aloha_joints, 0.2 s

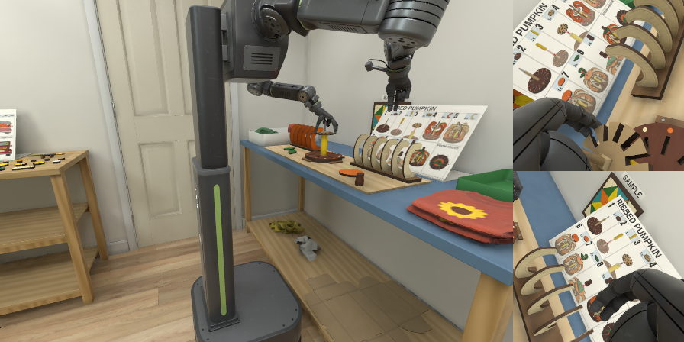R joints 53 65 -62 119 61 -57 23, 487 -213 1062, 0 0 -100, 86 52 0, 44, tips 13 11 104, 20 68 105, 5 68 106, -9 34 55, -18 33 50. L joints 47 51 -75 112 36 -51 39, 479 138 945, 0 1 -100, -86 50 0, 81, tips 13 8 104, 20 -85 105, 5 -85 105, -9 -36 47, -19 -35 43. Torso joints 859. Base. Camera -237 -845 1088, 33 90 -28, 94 -35 -1
[0.827, 0.888, -1.315, 1.953, 0.623, -0.897, 0.676, 1.00, 0.013, 0.008, 0.104, 0.020, -0.085, 0.105, 0.005, -0.085, 0.105, -0.009, -0.036, 0.047, -0.019, -0.035, 0.043, 0.933, 1.141, -1.088, 2.081, 1.063, -0.993, 0.396, 0.55, 0.013, 0.011, 0.104, 0.020, 0.068, 0.105, 0.005, 0.068, 0.106, -0.009, 0.034, 0.055, -0.018, 0.033, 0.050, 0.859, 0.000, 0.000, 0.000]

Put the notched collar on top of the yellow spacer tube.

[0.826, 0.892, -1.314, 1.957, 0.623, -0.897, 0.676, 1.00, 0.013, 0.010, 0.103, 0.020, -0.088, 0.104, 0.005, -0.088, 0.105, -0.009, -0.036, 0.046, -0.018, -0.035, 0.043, 0.932, 1.141, -1.088, 2.082, 1.063, -0.992, 0.396, 0.55, 0.013, 0.011, 0.104, 0.020, 0.068, 0.105, 0.005, 0.068, 0.106, -0.009, 0.034, 0.055, -0.018, 0.032, 0.051, 0.859, 0.000, 0.000, 0.000]
